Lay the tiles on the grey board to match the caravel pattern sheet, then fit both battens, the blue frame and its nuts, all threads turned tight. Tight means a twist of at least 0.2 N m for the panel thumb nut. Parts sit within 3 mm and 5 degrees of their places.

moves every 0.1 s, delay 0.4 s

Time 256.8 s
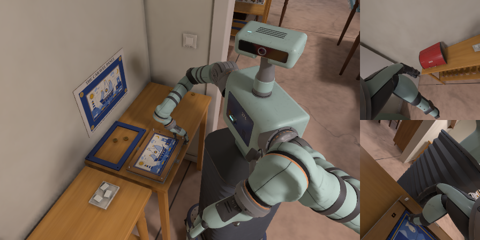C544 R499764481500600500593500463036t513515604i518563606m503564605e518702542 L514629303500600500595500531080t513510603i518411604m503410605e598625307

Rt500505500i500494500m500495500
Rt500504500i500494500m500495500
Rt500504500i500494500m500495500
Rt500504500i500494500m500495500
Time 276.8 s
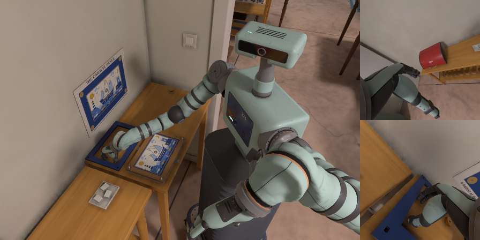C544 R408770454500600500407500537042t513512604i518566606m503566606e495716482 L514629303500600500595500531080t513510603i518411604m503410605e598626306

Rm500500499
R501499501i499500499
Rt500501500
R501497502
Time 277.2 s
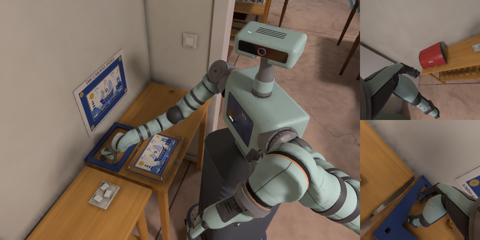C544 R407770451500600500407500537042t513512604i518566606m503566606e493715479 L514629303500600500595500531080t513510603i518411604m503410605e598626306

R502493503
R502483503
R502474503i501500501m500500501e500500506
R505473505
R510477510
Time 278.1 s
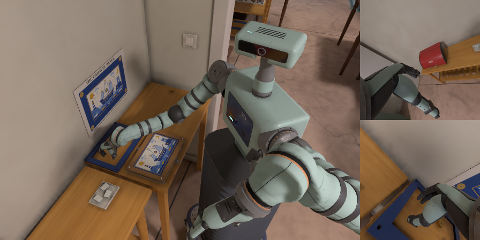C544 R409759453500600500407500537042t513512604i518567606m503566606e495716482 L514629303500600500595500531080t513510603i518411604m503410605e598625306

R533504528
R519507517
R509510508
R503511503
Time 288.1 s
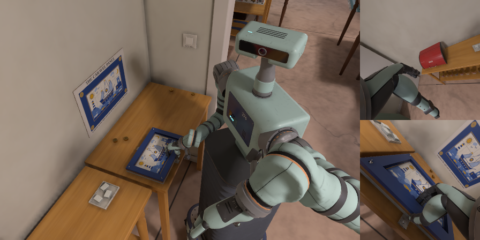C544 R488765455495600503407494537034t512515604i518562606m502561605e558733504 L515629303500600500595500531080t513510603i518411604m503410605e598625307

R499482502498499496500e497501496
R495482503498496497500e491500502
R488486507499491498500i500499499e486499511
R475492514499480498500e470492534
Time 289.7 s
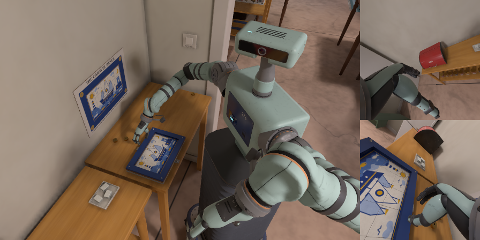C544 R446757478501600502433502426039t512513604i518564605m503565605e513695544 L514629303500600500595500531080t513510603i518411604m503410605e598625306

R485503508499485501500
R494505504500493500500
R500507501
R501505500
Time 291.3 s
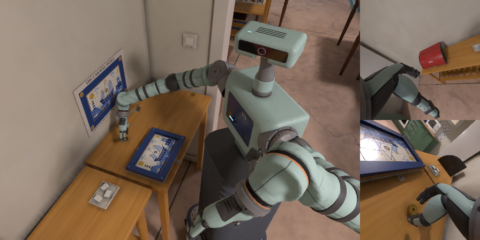C544 R423766490500600500488500401039t512513604i518564605m503565605e491698522 L514629303500600500595500531080t513510603i518411604m503410605e598625306

hold
hold
hold
hold
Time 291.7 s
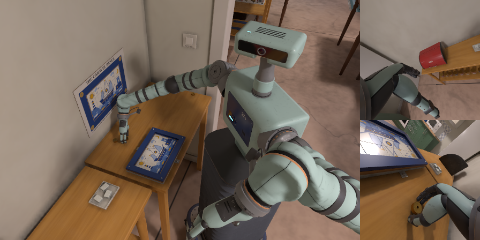C544 R423769490500600501488501401039t512513604i518564605m503565605e490699520 L514629303500600500595500531080t513510603i518411604m503410605e598626306

R501498499
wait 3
Rt500505500i500496500m500495500
hold
Rt500505500i500496500m500495500
Rt500504500i500496500m500495500
Rt500504500i500496500m500495500
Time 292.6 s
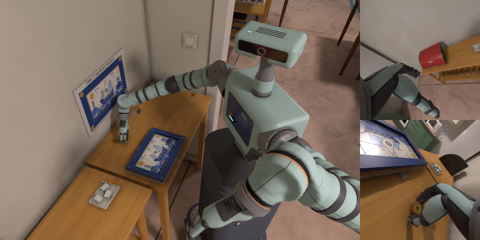C544 R423769490500600501488501401039t512513604i518564605m503565605e491699520 L514629303500600500595500531080t513510603i518411604m503410605e598625306

Rt500504500i500496500m500495500
Rt500504500i500496500m500494500
Rt500505500i500496500m500494500
Rt500499500i500496500m500500499
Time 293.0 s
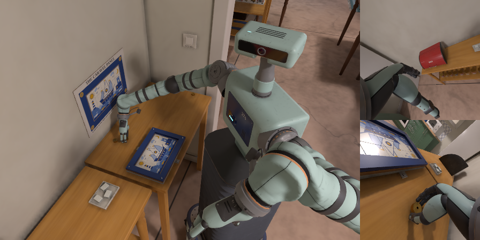C544 R423769490500600501488501401028t512519604i518559605m504559605e491699520 L514629303500600500595500531080t513510603i518411604m503410605e598625306

Rt500503499i500499500m500498499
Rt501508498i500498499m500497498
Rt501512497i500497499m500496499
R501492501t501509498
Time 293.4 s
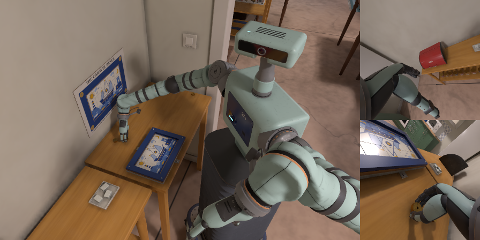C544 R423769490500600501488501401020t512522605i518555605m503554606e491699520 L514629303500600500595500531080t513510603i518411604m503410605e598625306

R501481500
R503473501500497500500i500496499
R506470502500493500500m500495498
R511474504500485500500t500509498i499495498
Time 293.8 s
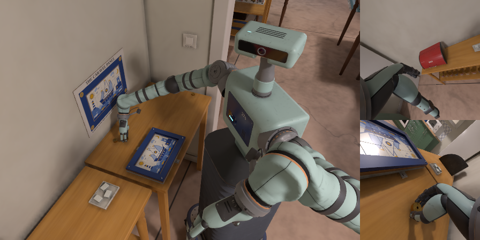C544 R423769490500600501488501401019t513523604i518554605m503553605e491699520 L514629303500600500595500531080t513510603i518411604m503410605e598625306

R518482507499476500500t500510497i499494498
R522490509499470499500t500511497
R524496509500466499500
R525499509500465499500
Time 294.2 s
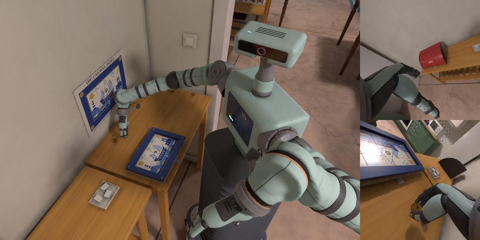C544 R424759490499600501493501400018t513523604i518555605m503554606e492695526 L514629303500600500595500531080t513510603i518411604m503410605e598626306

R526499510500464499500m501495498
R526499510500464499500
R526499510500464499500
R526499510501464499500
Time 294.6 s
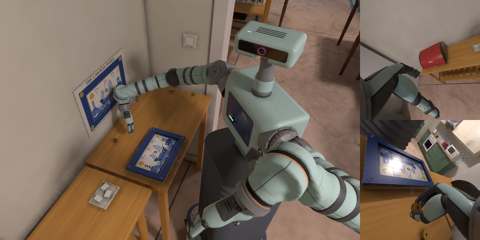C544 R432755493499600500528501404018t513523604i517554605m503553605e491693527 L514629304500600500595500531080t513510603i518411604m503410605e598625306

R527500510501464499500
R526500510500464499500
R525499510500465499500
R524499509500468499500
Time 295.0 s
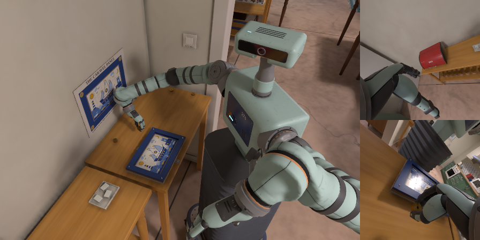C544 R444755498499600500578501437018t513523604i517554605m503553605e491692528 L514629303500600500595500531080t513510603i518411604m503410605e598625306

R520500508500473499500
R514500505500482499500
R507499502500492499500
Rt499509498i500495499
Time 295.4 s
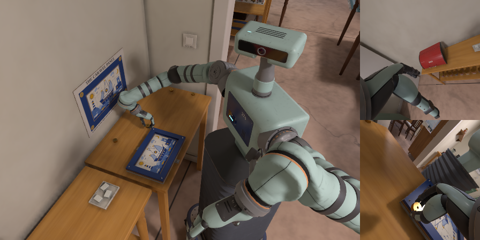C544 R455755502499600501599501486018t513523604i517554605m503553605e494691531 L514629303500600500595500531080t513510603i518411604m503410605e598625306

Rt499507499i500496499m500496499
hold
R500502501t500508498
R499507501
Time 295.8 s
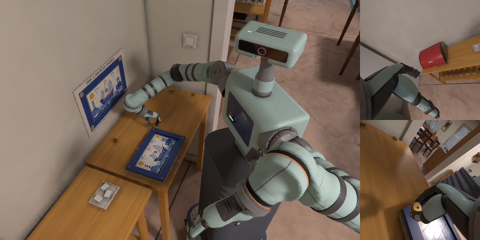C544 R461755504500600500599500514018t513523604i517554605m503553605e496691534 L514629303500600500595500531080t513510603i518411604m503410605e598625306

R499509501
R500507500
R501505500
R501503500
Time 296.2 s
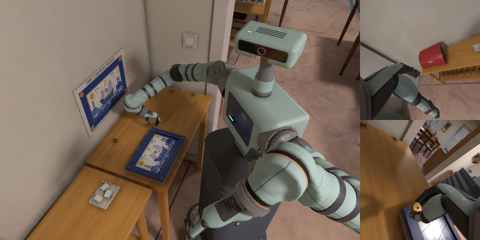C544 R461756504500600500599500514019t512522605i518554605m503553606e496691534 L514629303500600500595500531080t513510603i518411604m503410605e598625306

R502502500500513501500
R502501500500536501500
R501500500499551500500
R501499501499556500500t501508498
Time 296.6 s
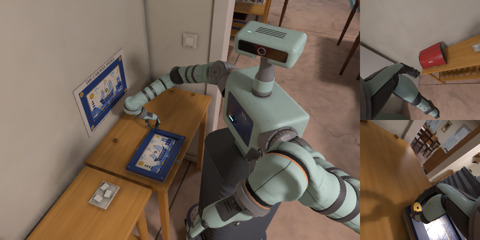C544 R460760504500600500599500514018t512523604i518554605m503553606e496694532 L514629303500600500595500531080t513510603i518411604m503410605e598625306

R501499500500558500500t501509498i499495499m501495498
R501500500500558501500t502510498i499494499m501494498
R501499500499557501500
R501499500499557501500i500494498
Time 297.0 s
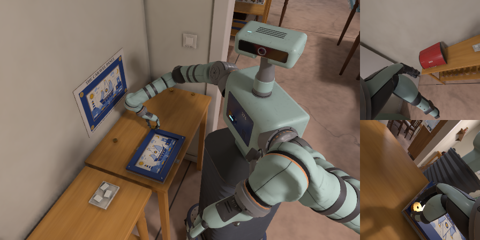C544 R461761504500600500595500468018t512523604i518554605m503553606e500694535 L514629303500600500595500531080t513510603i518411604m503410605e598625306

R500499501499544501500m500495498
R500499501499521501500
hold
hold
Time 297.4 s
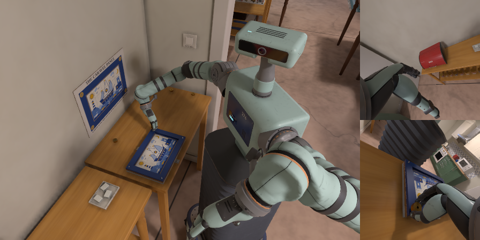C544 R461761504500600501536501407018t513523604i517554605m504553606e514693546 L514629303500600500595500531080t513510603i518411604m503410605e598625307

Rt500506499i499496499m500496499
Rt500502500i500499500m500499500
R501499501500500500500t500499500i500501500m500501500
Rt500499500i500501500m500501500
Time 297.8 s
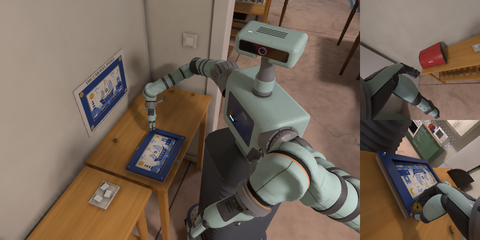C544 R461761504500600500497500400018t513523604i518554605m504554606e522691551 L515629303500600500595500531080t513510603i518411604m503410605e598625307

Rt500498500i500502500m500502500
Rt500498500i500502500m500502500
Rt500495500i500506500m500507499
R501499500t500490500i500511500m500512499
Rt500488500i500512500m500513499
hold
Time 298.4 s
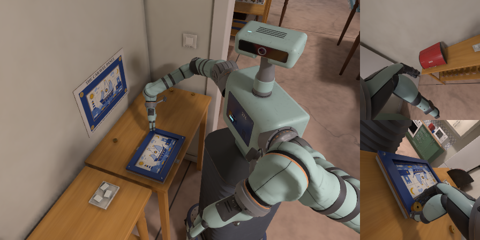C544 R461761504500600500497500400023t513521605i518557605m503556606e522691551 L514629304500600500595500531080t513510603i518411604m503410605e598625307

hold
hold
hold
Ri499500500
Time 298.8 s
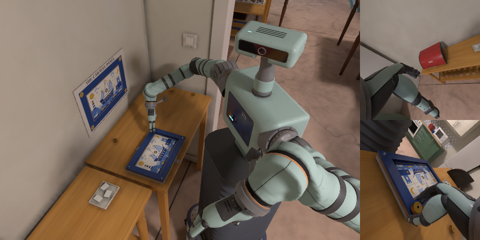C544 R461761504500600500497500400045t513511605i518568605m503568605e522691551 L514629304500600500595500531080t513510603i518411604m503410605e598625307

R501498500500496500500
R501498500500476500500
R501498500500454500500
R500498500500445500500
R500498500501443500500
